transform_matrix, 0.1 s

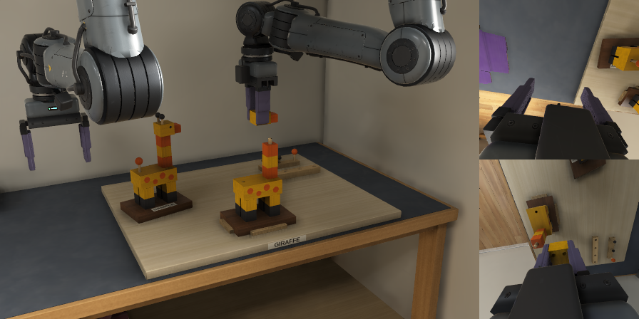R 287 -121 243, 0 0 -100, 100 1 0, 33. L 320 300 200, 0 0 -100, 0 -100 0, 94. Base. Camera -707 356 522, 87 -38 -33, -40 -91 -2
right matrix: -0.013 1.000 -0.004 0.287 1.000 0.013 0.003 -0.121 0.004 -0.004 -1.000 0.243; gripper: 0.033
left matrix: 1.000 0.000 0.000 0.320 0.000 -1.000 -0.001 0.300 0.000 0.001 -1.000 0.200; gripper: 0.094
base: 0.000 0.000 0.000

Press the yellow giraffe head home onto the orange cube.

right matrix: -0.007 1.000 -0.003 0.284 1.000 0.007 0.004 -0.122 0.004 -0.003 -1.000 0.243; gripper: 0.023
left matrix: 1.000 0.000 0.000 0.320 0.000 -1.000 0.000 0.300 0.000 0.000 -1.000 0.200
